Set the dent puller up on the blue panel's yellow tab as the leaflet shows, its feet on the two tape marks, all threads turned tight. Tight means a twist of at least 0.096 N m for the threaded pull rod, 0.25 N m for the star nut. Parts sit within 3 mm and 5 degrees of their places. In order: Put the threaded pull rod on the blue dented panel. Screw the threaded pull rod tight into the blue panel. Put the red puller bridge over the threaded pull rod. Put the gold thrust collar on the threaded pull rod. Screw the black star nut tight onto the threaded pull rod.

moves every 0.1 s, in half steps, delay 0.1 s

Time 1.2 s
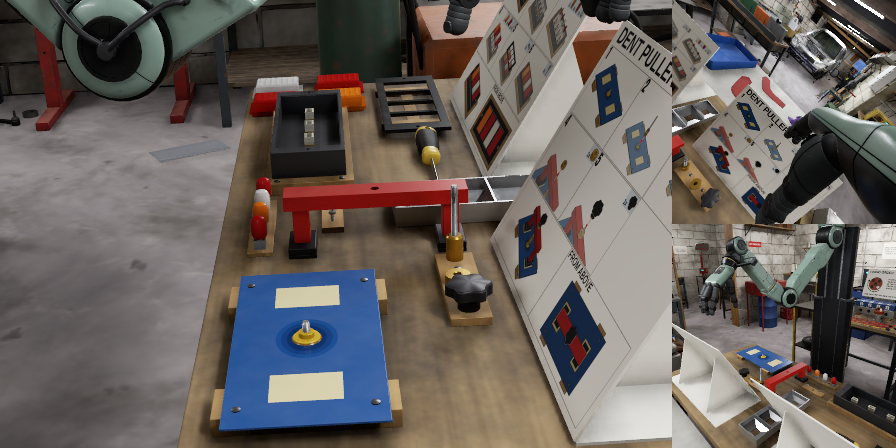C523 R541550484500600500596500528115t519487648i527625649m505626650r484626645e451550482

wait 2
Ri501500500m501500500r500488501
Ri502500500m502500500r500451492
Ri503500500m502500500r502430465
Rm502500500r503441438
Rr504473445
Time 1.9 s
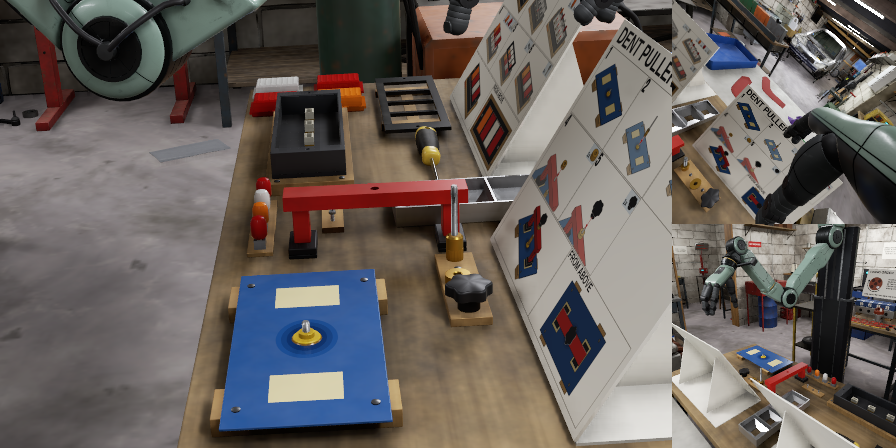C523 R541550484500600500596500528115t519487648i530625649m507626650r484562624e451550482

hold
Rr500500491
Ri500499500
R497504509500502500500t500504501i500494501m500496500
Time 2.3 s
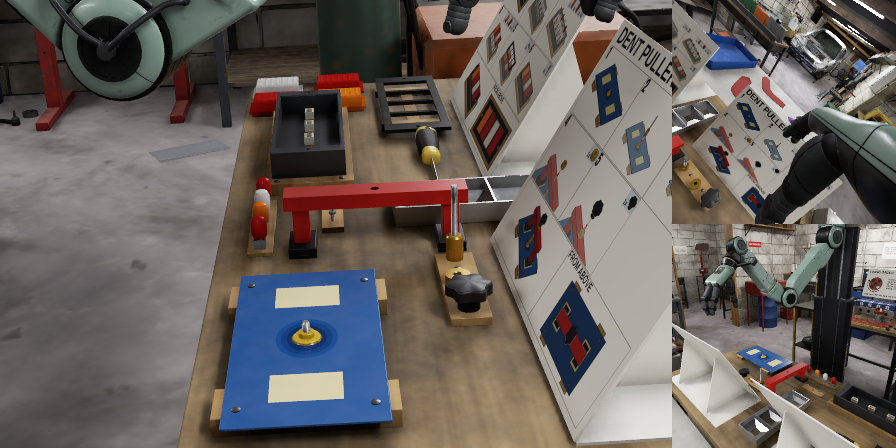C523 R541550484500600500596500528115t519487647i530625649m508626650r487549580e451550482

R492512520500504500500t500507501i500491501m500493500
R487526540500506500500t500510501i500489500m500490500
R482538560500508500500t500510500i500489500m500489500
R475548573500508500500t500510500i500490500m500489500
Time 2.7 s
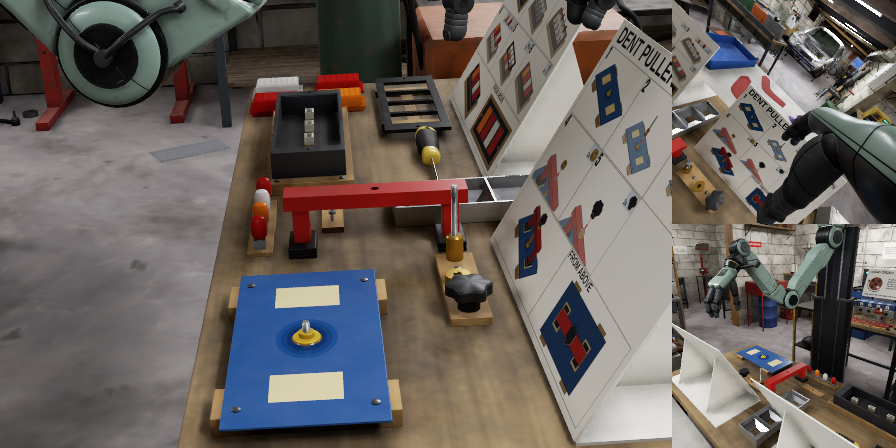C523 R539554491500600500597500524100t520496649i530613650m508617650r487549580e447555488

R472554579500508500500t500510500i500490500m500489500
R474558577500510500500t500511500i500490500m500489500
R475562576500510500500t500510500i501496500m500495500
R475566573500508500500t500504500i501497500m500495500
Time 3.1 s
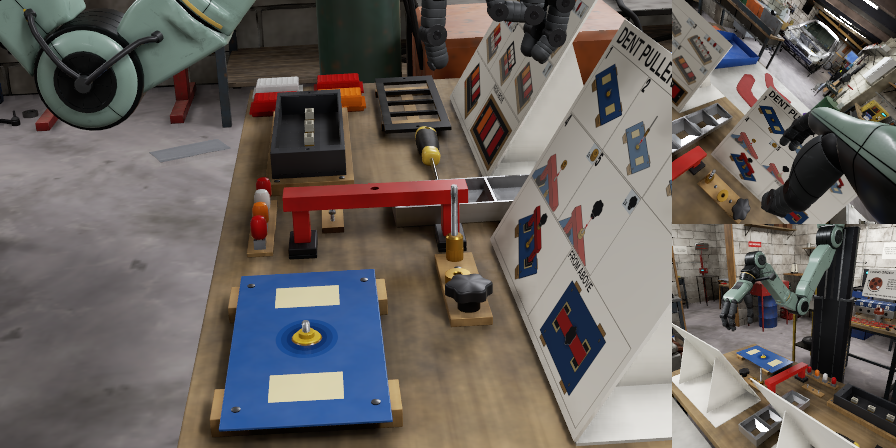C523 R534564506500600500598500518077t520507649i530602650m508604650r487549580e439561495

R476570569500508500500t500503500m500496500
R480574559500510500500t500505500i500496500r500500499
R486578544500510500500t499500500i500499500m500499500r500499500
R491578527500508500500t500503500i499498500m500498500r500499500
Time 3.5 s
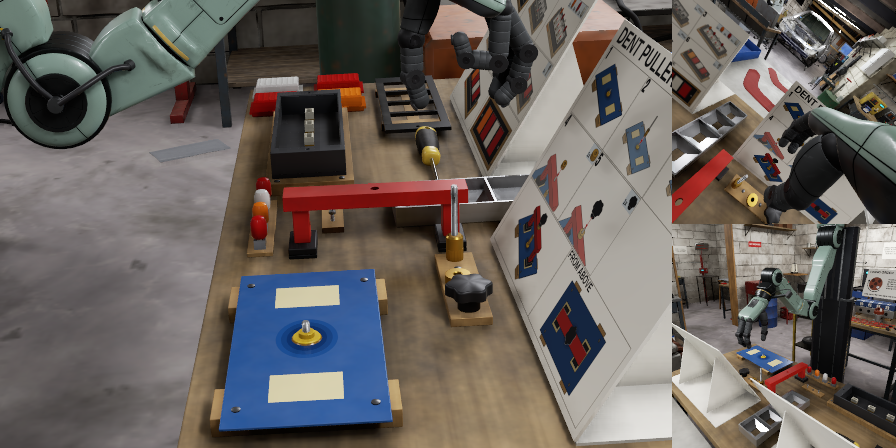C523 R529582522500600500600500510065t520515649i531597650m508599650r487549579e425569502

R496574510501508499500t500499500i500501500m501500500
R499562501501508499500
R499544499500506500500m500501500r500501500
R500524500500504500500
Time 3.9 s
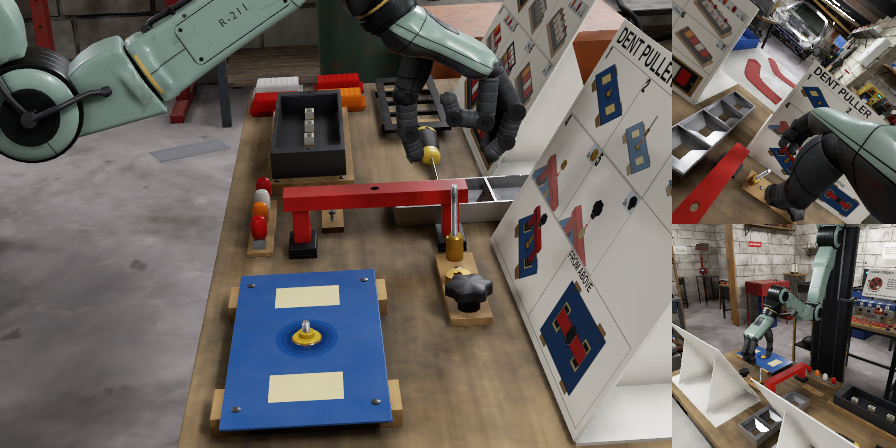C523 R528596525500600500600500504065t520514649i531598650m509598650r487548580e420571502

R500510500
hold
hold
hold
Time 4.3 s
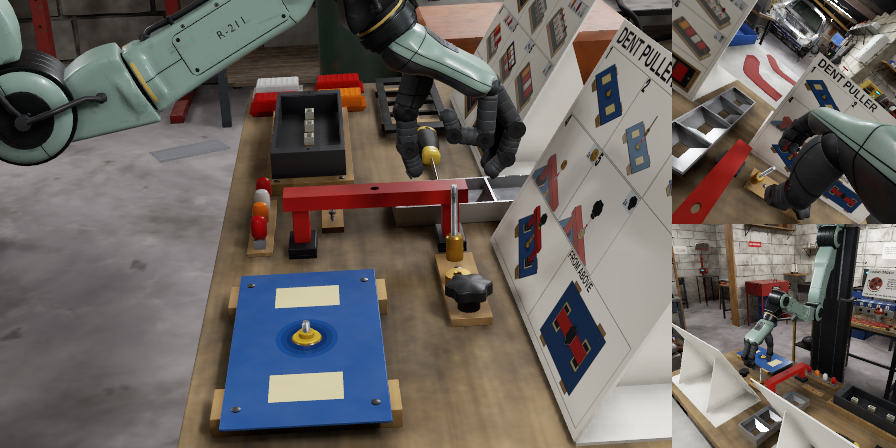C523 R528599525500600500600500503065t519514649i531598650m508599650r487549580e419571502

R500506500t500504500i500496500m500496500
R500512500t500507500i500493500m500493500
R501522501t500510500i500490500m500490500
R501528501t500511500i500489500m500489500
R501534501500500497500t500510500i500489500m500489500
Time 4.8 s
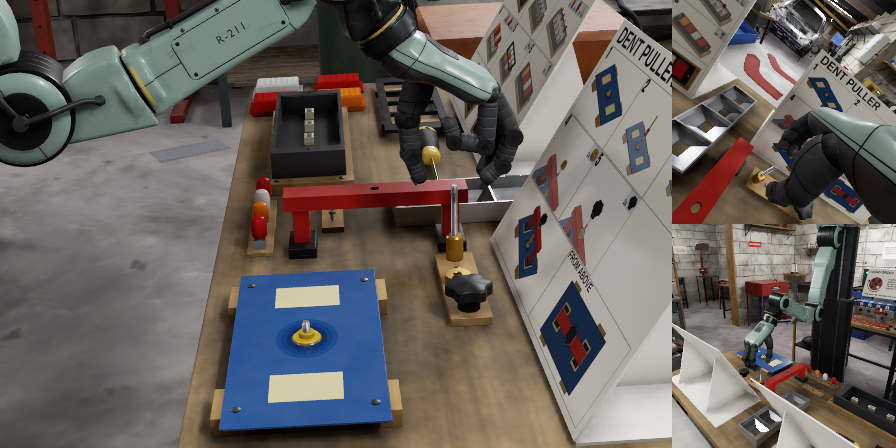C523 R528603525499600500600501503049t520522649i531590650m508590650r487549580e418572502

R501538501t500508500i500495500m500495500
R500538500t500503500i500497500m500496500
R500536500t500499500i500498500m500499500
R500536500500502500500t500503499i499496499m500496499r500500499
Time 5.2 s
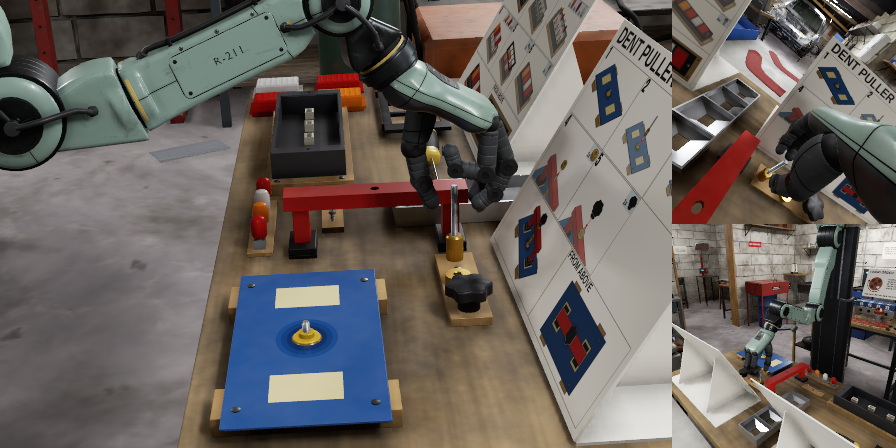C523 R528611525500600500600500503033t520530649i531582650m508583650r487549580e416573502

R500536500t500501500i500499500m500499500r500499500
R500534500t500502500
R500528500r500500501
R500522500
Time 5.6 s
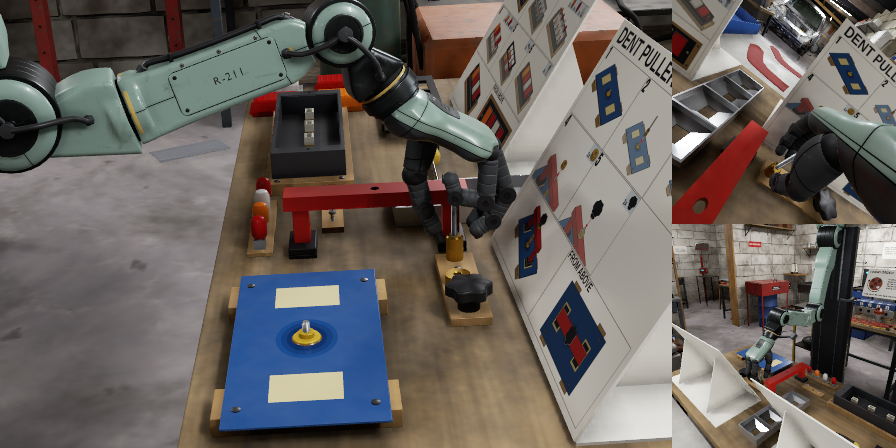C523 R528619525500600500600500502030t520531649i531580650m508580650r487548580e415573502

R500518500t500501500i500498500m500498500
R500514500t500505500i500494500m500495500
R500510500m500495500
Rt500505500i500494500m500495500
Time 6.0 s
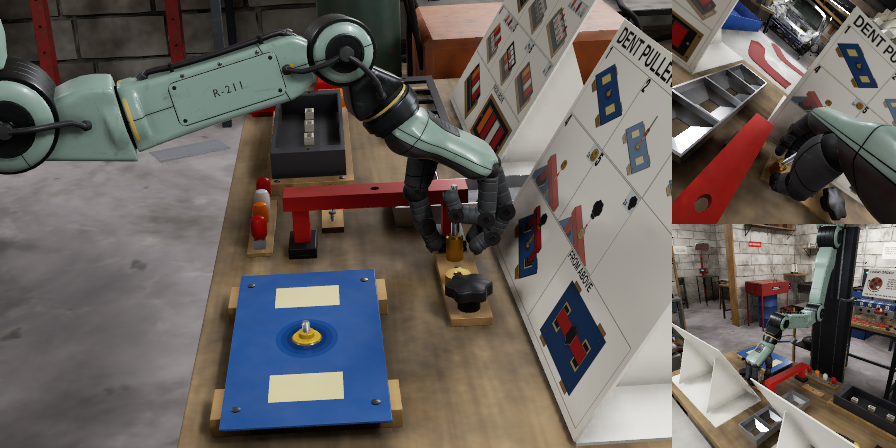C523 R528623525500600500600500502026t520533649i531578650m508578650r487548580e414573502

Rt500504500i500494500m500495500
Rt500501500i500494500m500495500
Rt500499500i500494500m500495500
Ri500499500m500495500
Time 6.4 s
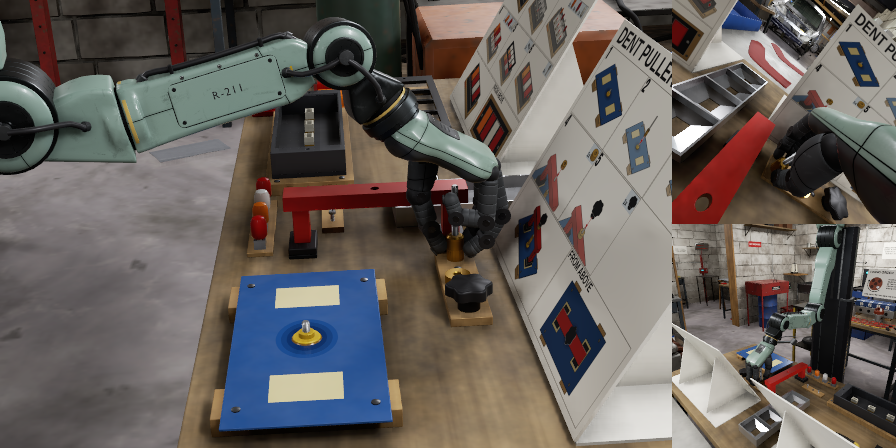C523 R528623525500600500600500502015t520537649i531571651m508572650r487548580e414573501

Rm500495500
Rm500494500
Rt500506499i499495499m500499499r500500499
Rt500510498i499493498m500498498r500500496
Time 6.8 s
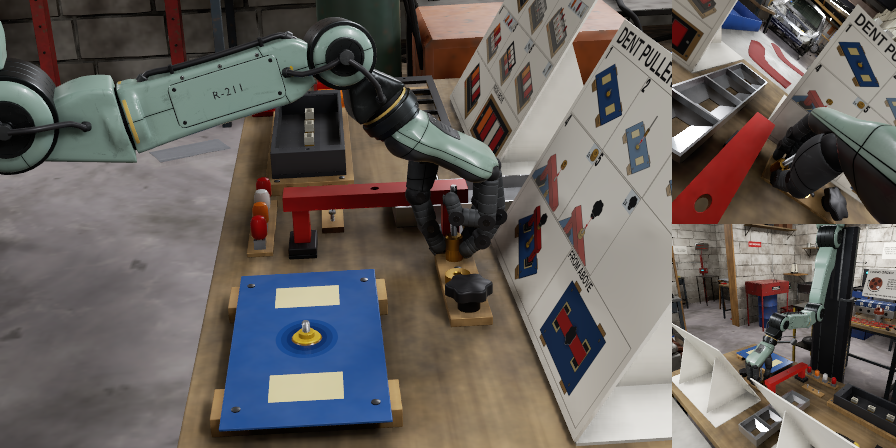C523 R529623525500600500600500502014t520535649i531570651m508567651r487548580e414573501

hold
Rt500510497m500497498r500500496
Rm500496498r500500497
Rt501509498r500500497
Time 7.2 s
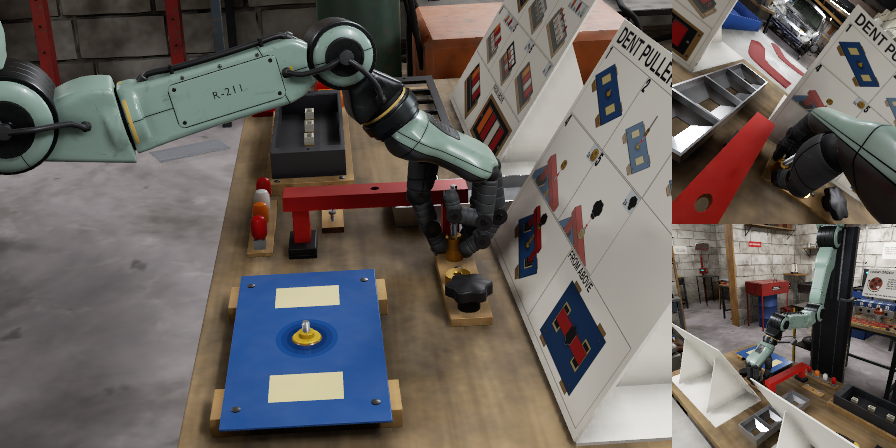C523 R528623525500600500600500502011t519538649i531568650m508568650r487548576e414573501

Rr500500497
Rr500501497
hold
R500490500m499496498r500501497e500490500
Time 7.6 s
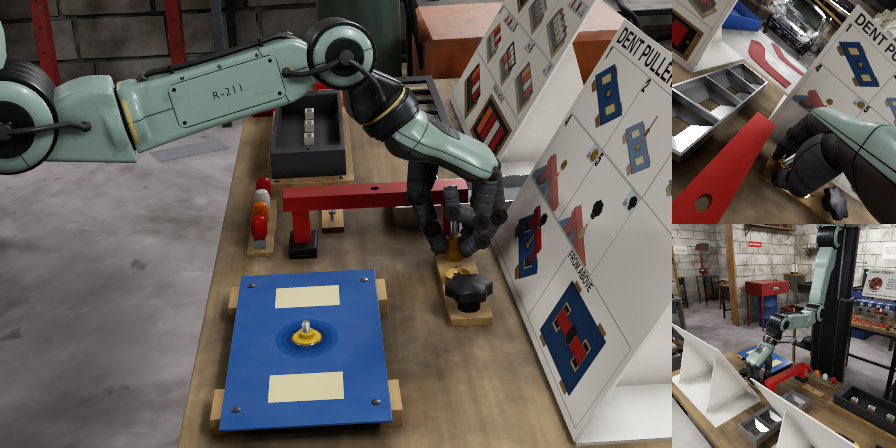C523 R528623525500600500600500502011t519538649i531568650m509568650r487549572e414573501

R500474500e500474500
R500458500t502509497r500501497e500462500
R500448500e500458500
R500448500t502510497i498494498r500502498e500458500
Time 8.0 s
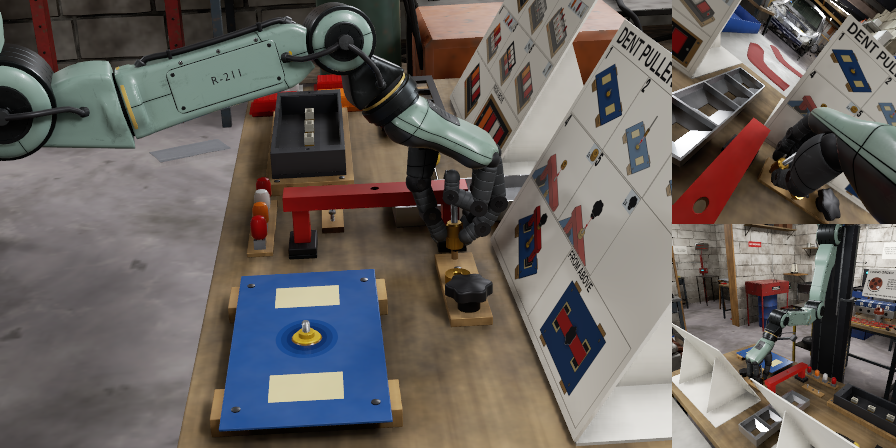C523 R529618525500600500600500502011t519538649i531568650m508567650r487550569e414568501

R500456500t502511497i498493498m500495498e500460500
R500460500t502512497e500460500
R500468500e500460500
R500484500t501513497i498492497e499472499
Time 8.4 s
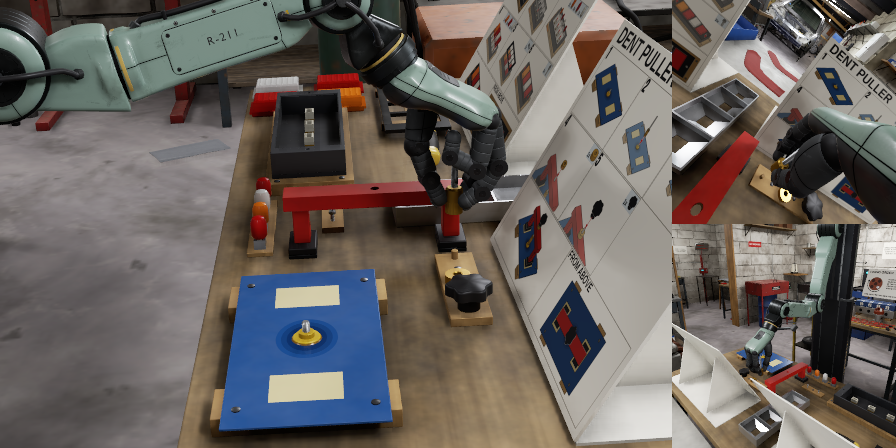C523 R529607525500600500600500502010t520538648i531568651m508567650r487552567e414557502

Rt501512497
hold
hold
hold
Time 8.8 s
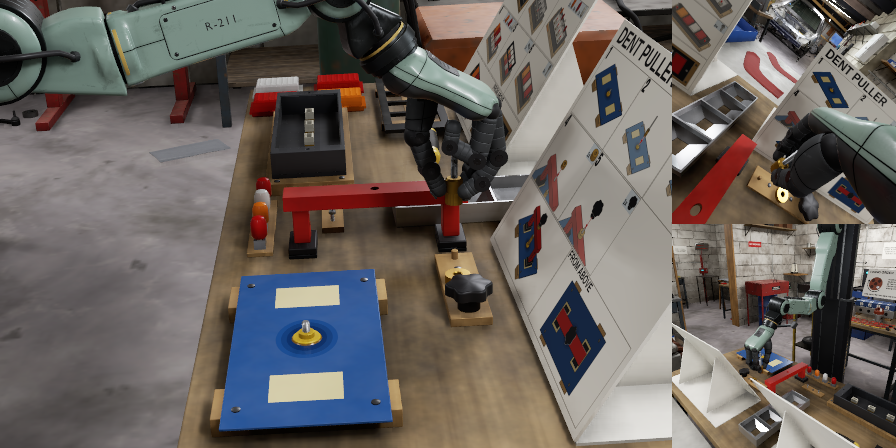C523 R529606525500600500600500502010t520538649i531568650m508567650r487552567e414556501

R494498494
R488498486500498500500
R481498476500494500500
R472498468500490500500
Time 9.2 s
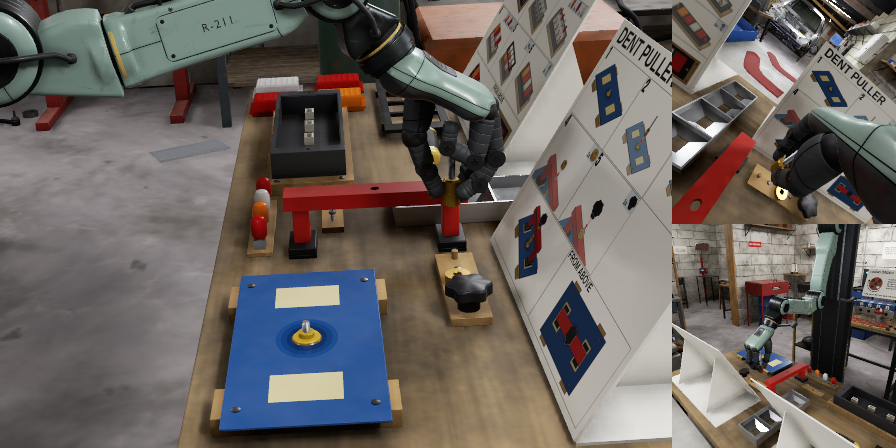C523 R527606523500600500600500503010t520538649i531568650m508567650r487552567e412557500

R464500457500482500500
R456500450500474500500
R452500443500470500500
R449500440500468500500
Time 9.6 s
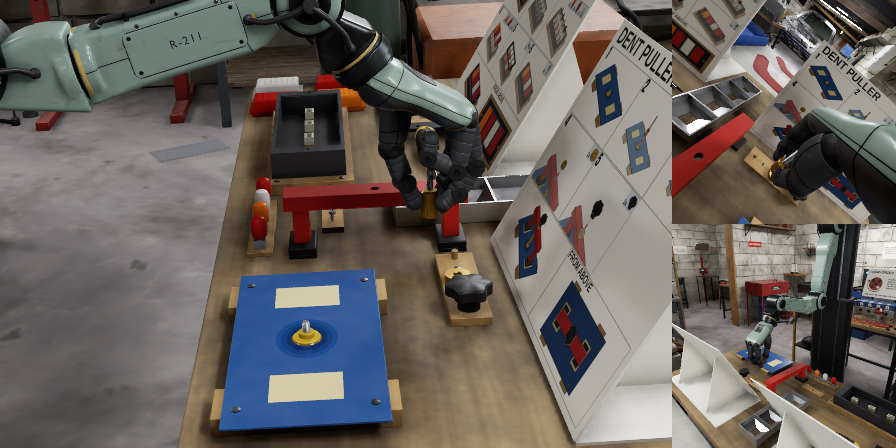C523 R520606514501600500599499516010t520538649i531568650m508567650r487552567e405558497

R448500439501468501500
R449500438500466503500
R449500438499464501500
R446502438499464501500
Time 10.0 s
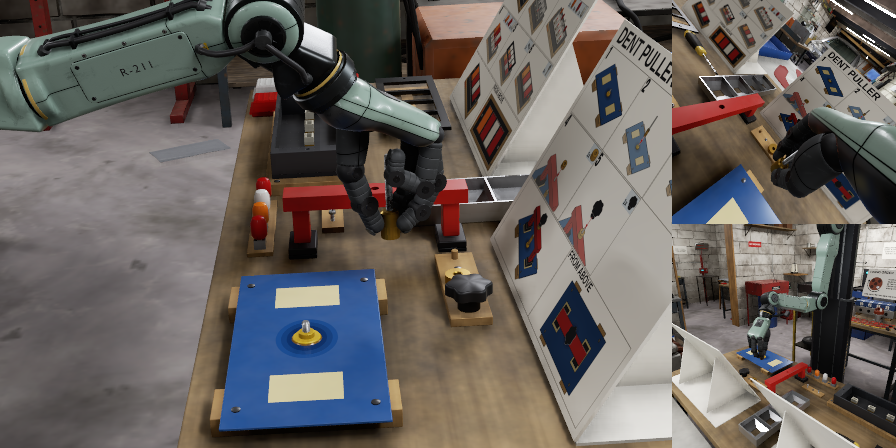C523 R506606499501600500590499544010t520538649i531568650m508567650r487552567e396560492

R448502439500464503500
R449502438500464503500
R452506440500466503500
R456510447500466503500
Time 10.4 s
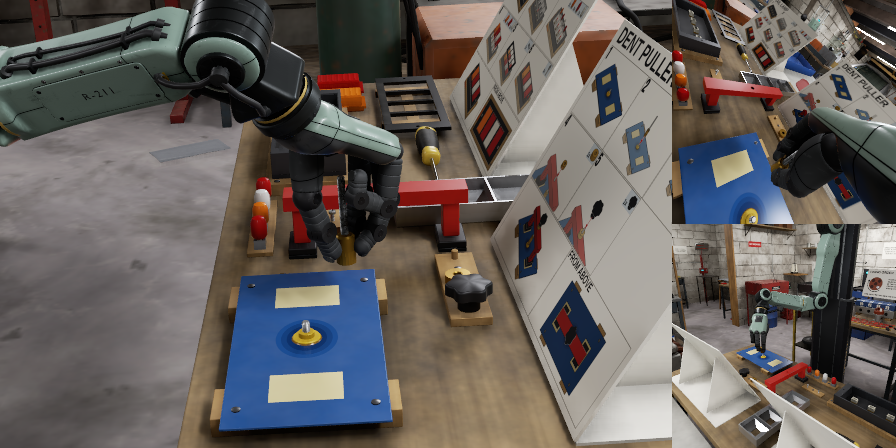C523 R495606485502600500574498567010t520538649i531568650m508567650r487552567e395560490

R465516458497468503500
R477520469497470503500
R485520483500472503500
R494518492500476503500
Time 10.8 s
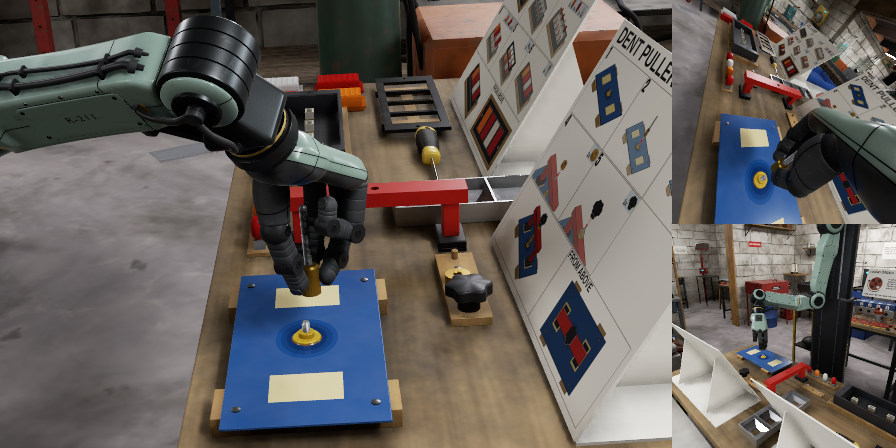C523 R488609478502600500558499581010t520538649i531568650m508567650r487552567e397560487

R500510497499486501500
hold
hold
hold
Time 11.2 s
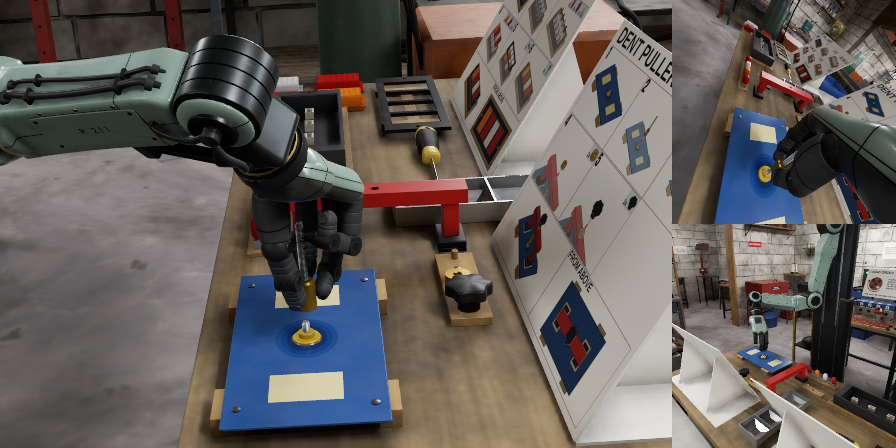C523 R487612477501600500548499588010t520538649i531568650m508567650r487552567e400559486

R499502501
R499506501499500501500
R499510501500500503500
R499510501
